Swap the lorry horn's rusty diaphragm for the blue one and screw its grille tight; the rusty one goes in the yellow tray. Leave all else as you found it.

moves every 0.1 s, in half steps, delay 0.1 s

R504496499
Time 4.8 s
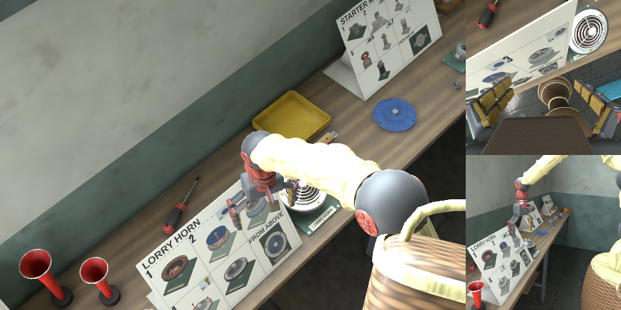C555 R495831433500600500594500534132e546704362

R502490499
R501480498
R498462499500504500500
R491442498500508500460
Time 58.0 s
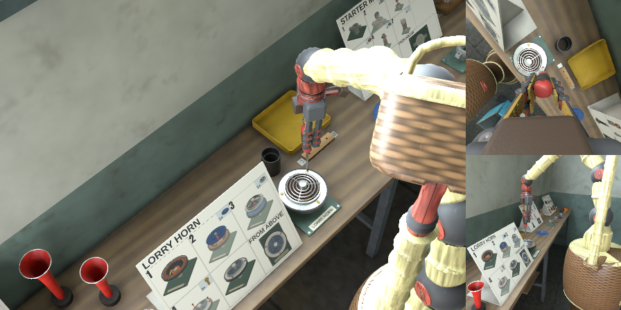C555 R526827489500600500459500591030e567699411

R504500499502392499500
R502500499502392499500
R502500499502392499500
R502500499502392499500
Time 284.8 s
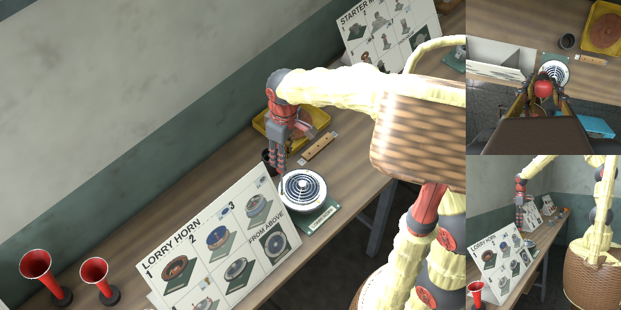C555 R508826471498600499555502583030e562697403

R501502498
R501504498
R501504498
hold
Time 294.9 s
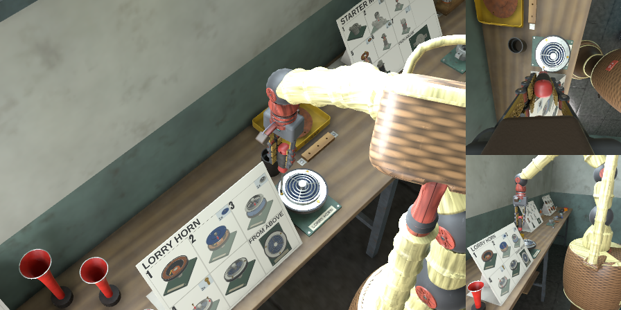C555 R508826471498600499589501454030e562698403

R504496499502394501500
R503496497502396501500
R503496497502396501500
R501496498502394501500
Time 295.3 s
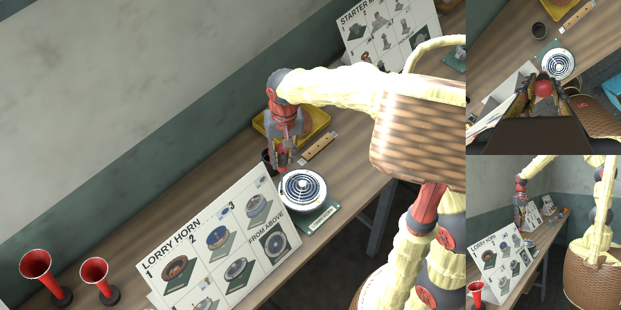C555 R508826471498600499595503530030e563698403

R502496499502394501500
R504498499502402501500
R504498499502438499500
R503496497500478500500
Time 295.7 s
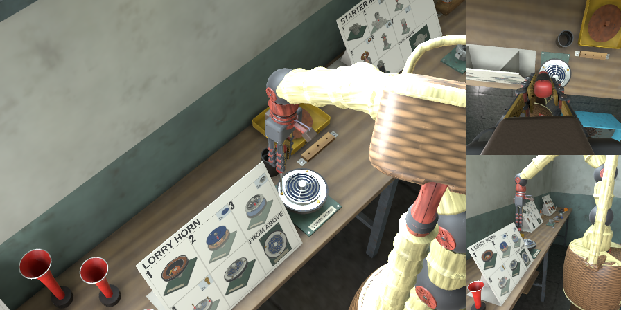C555 R508826471498600499557502582030e562698403

R501496498500496500500
hold
hold
R502502499
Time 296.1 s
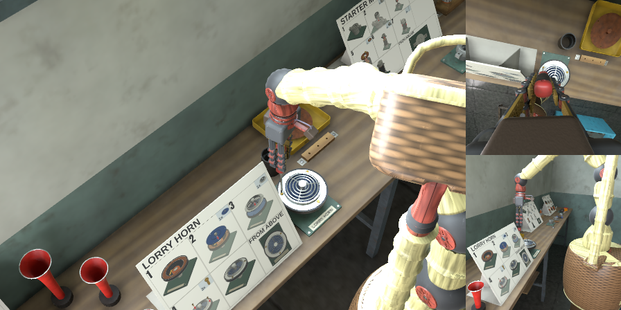C555 R508826471498600498555502583030e562698403

R502506499
hold
R502498499
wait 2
R502498499500544500500
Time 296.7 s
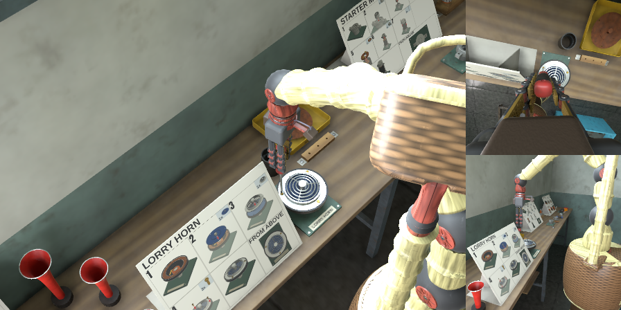C555 R508827471498600498555502583030e562698404

R504498499498588501500
R504498499498606501500
R504498499498608501500
R503498497498608501500
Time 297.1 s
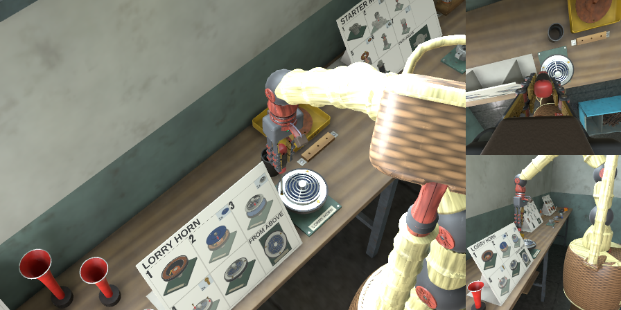C555 R508827472498600498593502536030e562698404

R501498498498606501500
R502498499498606501500
R502498499498608501500
R504500499498608501500
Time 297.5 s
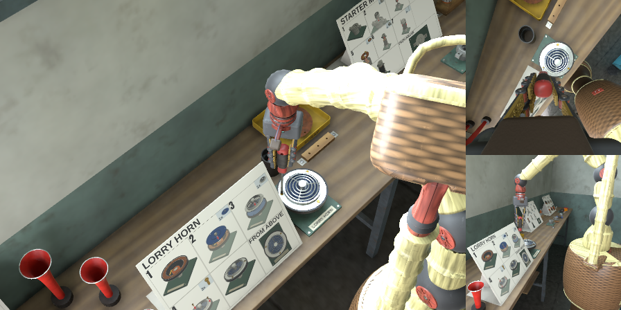C555 R508827472499600498591500458030e562698404

R504500499498608501500
R503500497498608501500
R501500498500608500500
R501500498500608500500
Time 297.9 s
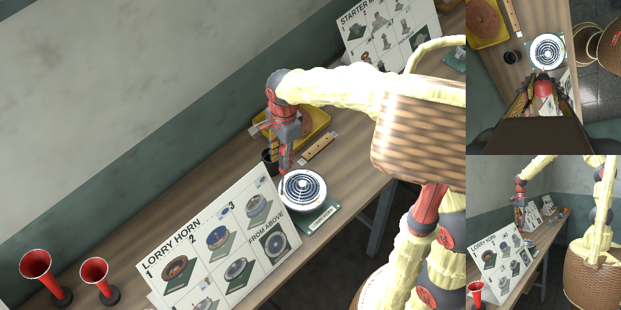C555 R508827471499600498532498405030e562698404

R502500499498606501500
R504500499498606501500
R504498499500600500500
R503494497501558502500
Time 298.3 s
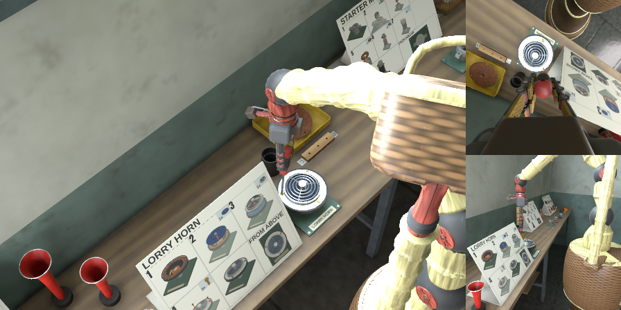C555 R508827471499600497455497410030e562698404

R502488499502506501500
R502486499502452501500
R502490499503414503500
R504496499503398503500
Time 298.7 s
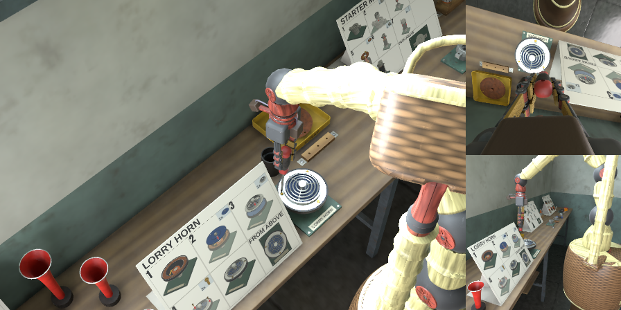C555 R508826471498600498463498407030e562698403

R504496499502394501500
R502496499502394501500
R502498499502394501500
R502498499502396501500
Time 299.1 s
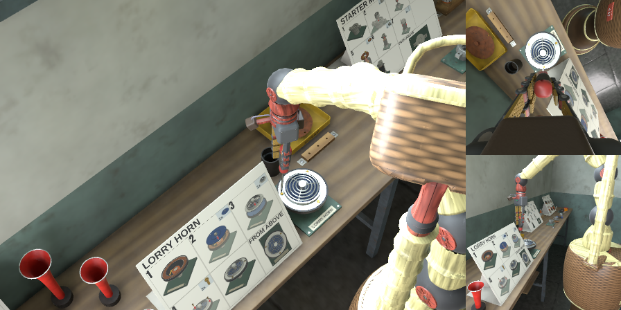C555 R508826471498600499530499405030e563698403

R503496497502396501500
R503496497502394501500
R504496499502394501500
R502496499502394501500
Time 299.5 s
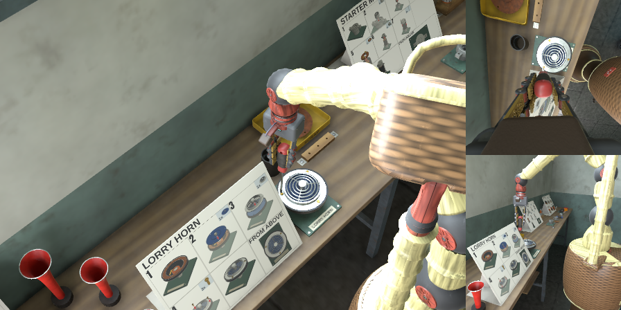C555 R508826471498600499593502463030e563698403

R502496499502394501500
R501496498502394501500
R503496497502396501500
R503496497502396501500
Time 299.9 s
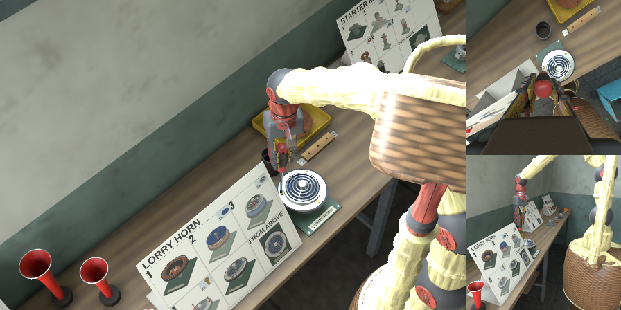C555 R508826471498600498592503540030e563698403

R504496499502402501500
R502496499502438499500
R502496499502476499500
hold
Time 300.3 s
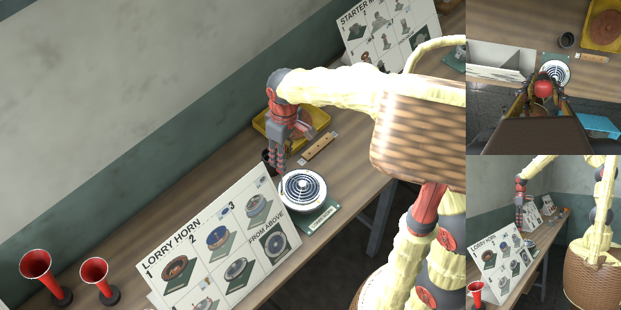C555 R508826471498600498556502583030e562698403

Re491496513
hold
hold
R502502499
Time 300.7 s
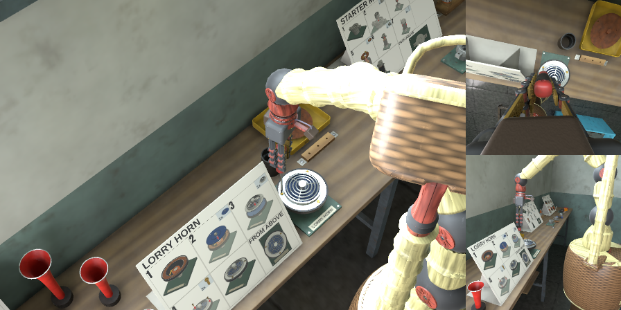C555 R508826471498600499555502584030e562697404

R499506498
R499504498
hold
hold
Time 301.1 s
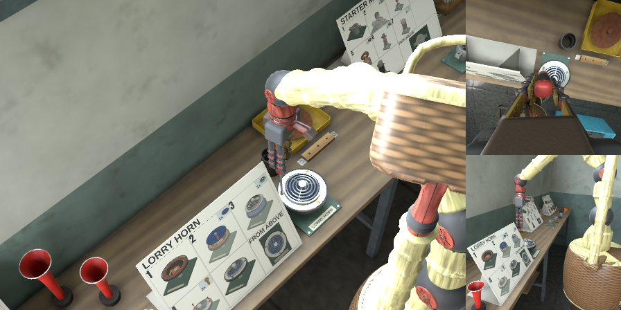C555 R507827471499600498555502583030e561698404

R504498499499544502500
R504498499498588501500
R504498499498606501500
R504498499498608501500
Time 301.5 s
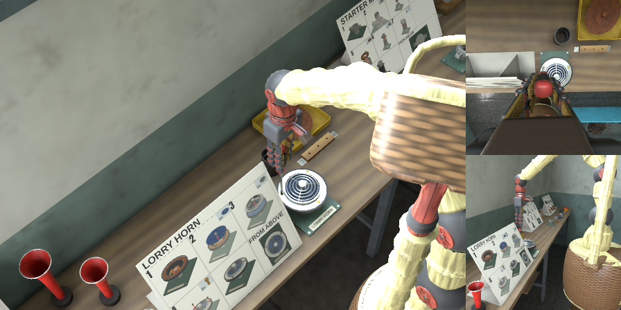C555 R508827471499600498584502554030e561698404

R504498499498608501500
R502498499498608501500
R502498499498608501500
R502500499498606501500
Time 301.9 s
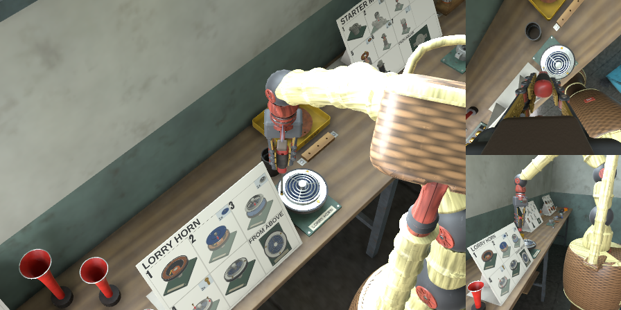C555 R508827471499600498597501476030e561698405

R503500497498606501500
R503500497498608501500
R503500497498608501500
R502500499498608501500
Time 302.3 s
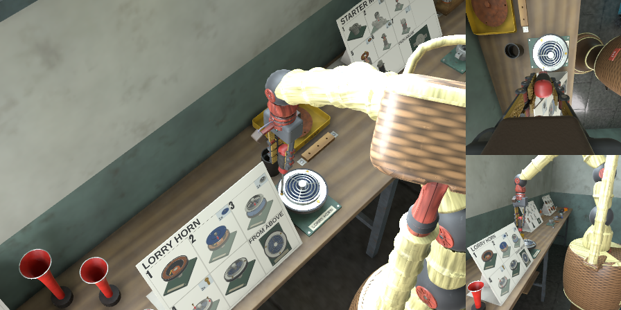C555 R508827471499600498559499419030e561698405

R502500499498608501500
R502500499500608500500
R503500497500608500500
R503498497501598502500
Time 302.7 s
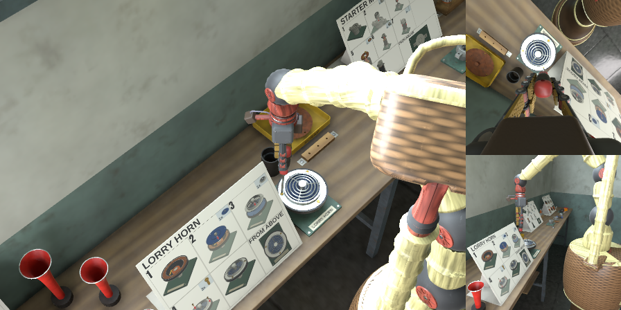C555 R508827471499600497473497404030e561698405

R504494499501556502500
R502488499501506502500
R502488499502452501500
R502490499503414503500
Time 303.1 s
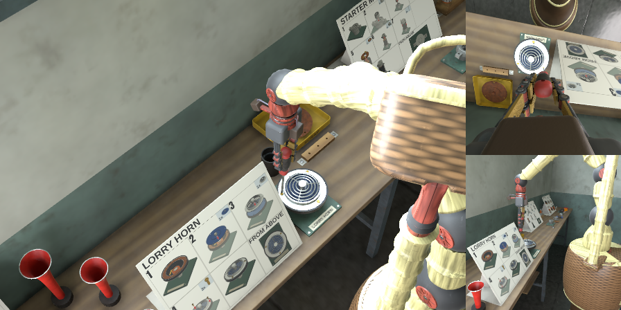C555 R508827472498600498448497415030e562698404

R503494497502398501500
R504496499502396501500
R504498499502394501500
R502496499502394501500
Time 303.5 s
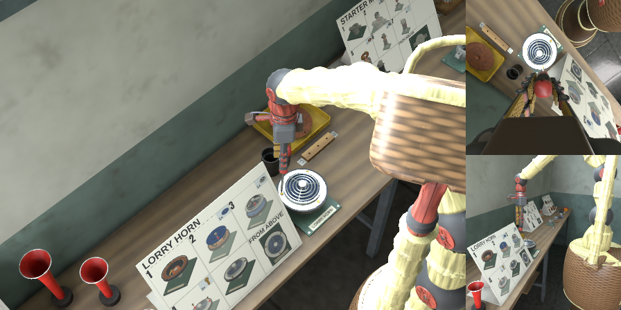C555 R508826471498600498521499402030e562698404

R502494499502394501500
R502496499501396502500
R502496499501396502500
R504496499502394501500
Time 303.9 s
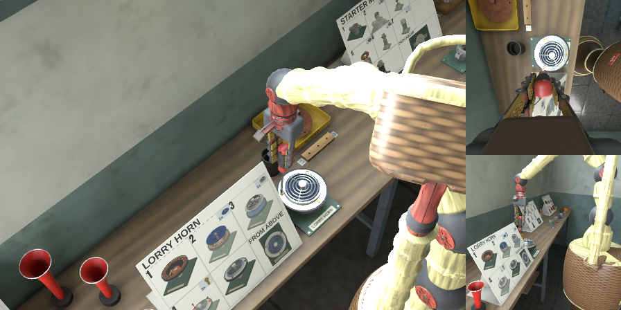C555 R508826471498600498584500445030e562698404

R503496497502394501500
R503496497502394501500
R501496498502394501500
R501498498502394501500
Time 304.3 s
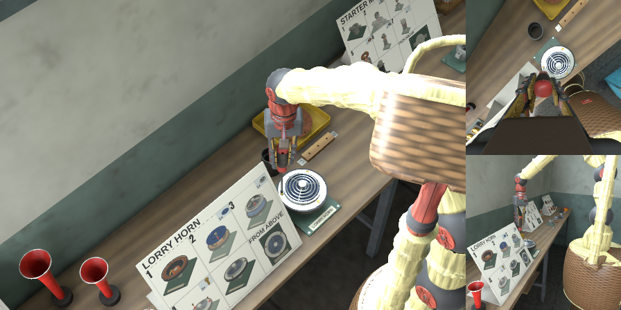C555 R508826471498600498598502521030e562698404

R503498497502394501500
R504496499502402501500
R504496499501438502500
hold
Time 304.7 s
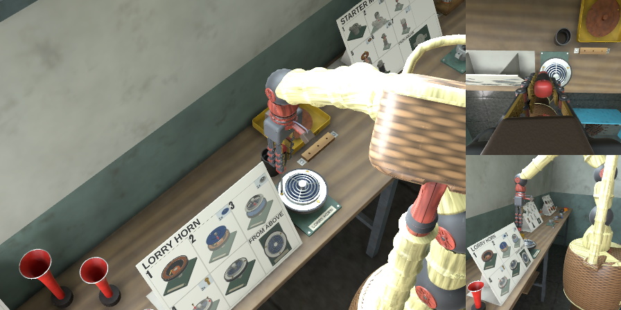C555 R508826471498600498558502581030e562698404

hold
hold
R502502499
R500506500
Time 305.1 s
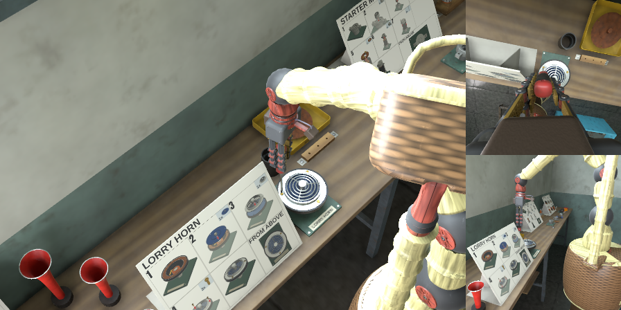C555 R508827471498600498555503583030e562698404

hold
hold
R504498499502498501500
Re492496510
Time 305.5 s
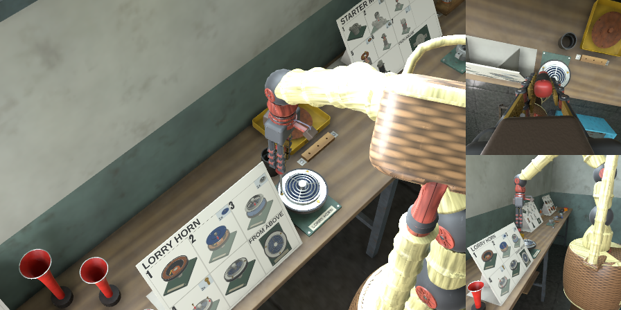C555 R508827471498600498555503584030e562698404

hold
hold
R502498499500546500500
R504498499500590500500
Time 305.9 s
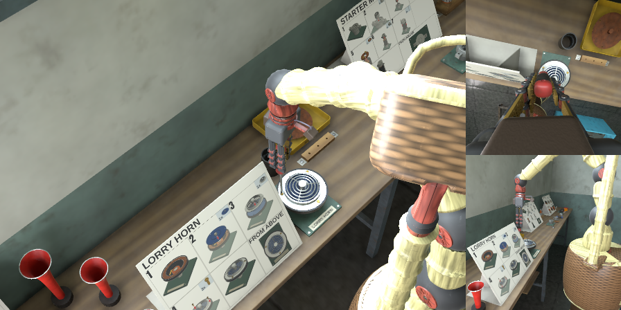C555 R508827471498600498565503576030e561698405

R504498499500606500500
R504498499498606499500
R502498499498608499500
R502498499498608499500
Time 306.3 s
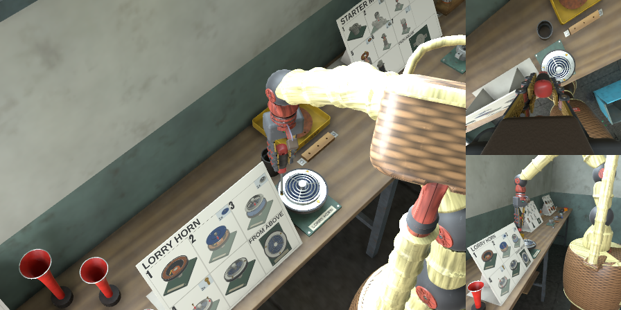C555 R508828472498600498600502506030e561698405

R503498497500608500500
R503498497500608500500
R504498499498606501500
R502500499498606501500
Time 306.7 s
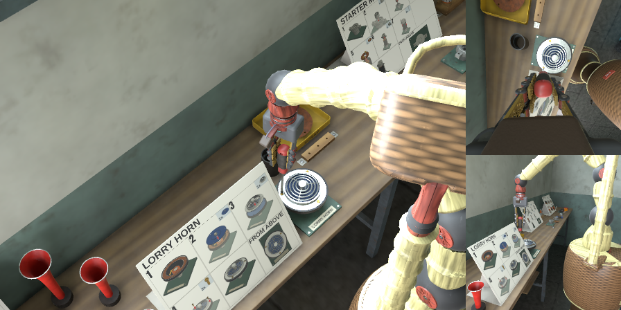C555 R508828471499600498574500433030e561698405

R502500499498608501500
R501500498498608501500
R501500498500608500500
R501500498500608500500
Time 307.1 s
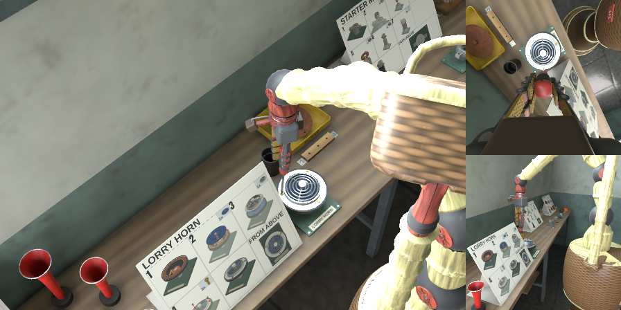C555 R508828471499600498503498400030e561698405

R502500499498608501500
R504498499498598501500
R504494499501558502500
R503488497502508501500
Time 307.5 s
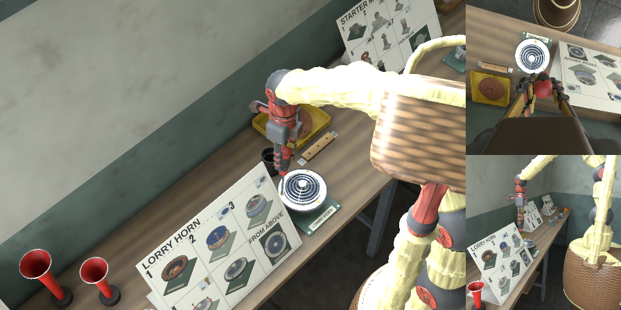C555 R508828471499600498443497418030e562698405

R502486499502454501500
R502488499503414503500
R504496499503396503500
R504496499502394501500
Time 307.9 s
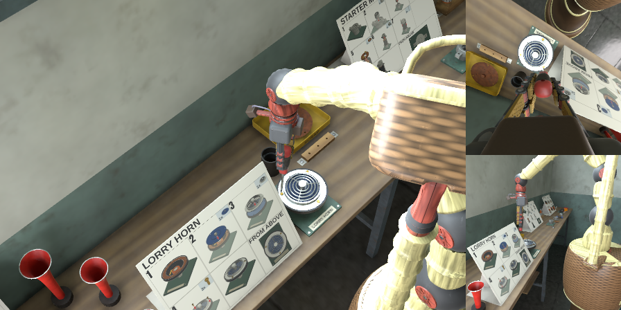C555 R508826471498600499492499400030e562697404

R502496499502396501500
R502496499502396501500
R502496499502394501500
R501496498502394501500
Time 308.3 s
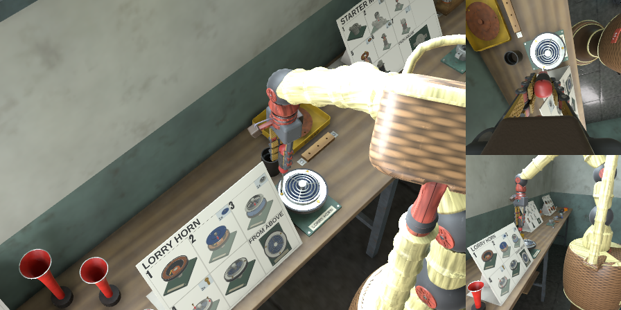C555 R508826472498600499557500418030e562697404

R501496498502394501500
R504496499502394501500
R504496499502394501500
R502496499502396501500
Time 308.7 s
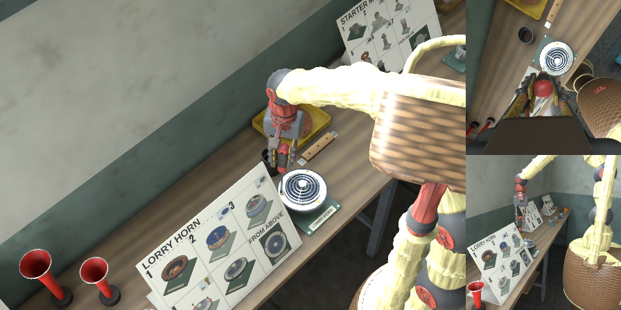C555 R508827471498600498600502492030e562698404

R502496499502396501500
R501496498502394501500
R503496497502394501500
R503496497502402501500
